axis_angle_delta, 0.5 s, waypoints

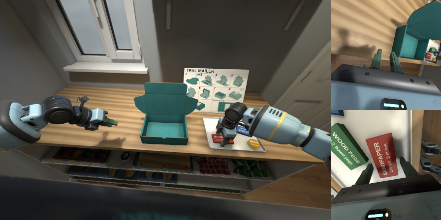R 477 -275 16, 0 -1 -100, -100 -1 0, 75. L 419 292 153, 44 -36 -82, 3 -91 42, 24. Base. Head 5 43. Camera 100 7 563, 73 6 -68, 9 -100 0

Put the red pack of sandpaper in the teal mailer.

right position: 0.0 0.0 0.1; rotation: -0.53 -0.84 0.07 0.3; gripper: 6.3
left position: 0.1 0.0 0.0
base: 0.0 0.0 0.0
